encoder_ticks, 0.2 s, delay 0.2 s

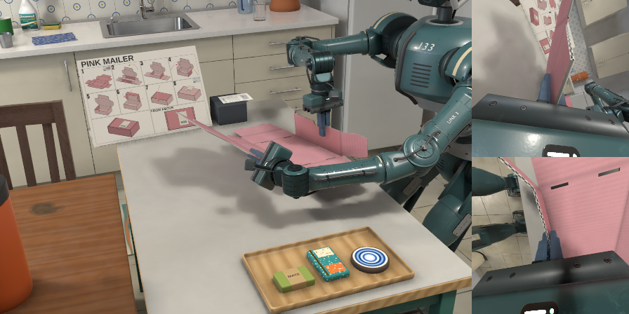R joints 83 19 -80 104 89 -96 -17, 389 -8 899, -5 6 -100, 98 20 -4, 3. L joints 60 24 -46 41 136 -71 -38, 646 113 920, 19 -98 -8, -58 -17 80, 3. Torso joints 318. Base. Camera 1000 1309 1515, -22 -87 -43, -96 27 -4
2997,2268,1134,3232,3060,960,1851,3,2733,2319,1523,2518,3595,1235,1619,3,318,0,0,2048

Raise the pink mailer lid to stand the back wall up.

2990,2230,1106,3205,2999,977,1915,0,2733,2298,1561,2504,3578,1168,1425,0,318,0,0,2048
